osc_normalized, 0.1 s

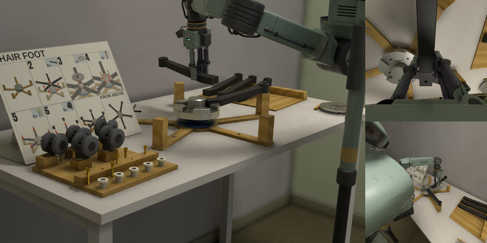R 671 108 151, 0 -10 -99, -1 -99 10, 32. Base. Camera -555 1611 513, 63 -73 -26, -75 -66 3

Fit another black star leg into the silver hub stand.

[0.017, 0.162, -0.018, -0.008, -0.002, 0.175, 1.00, 0.000, 0.000, 0.000]
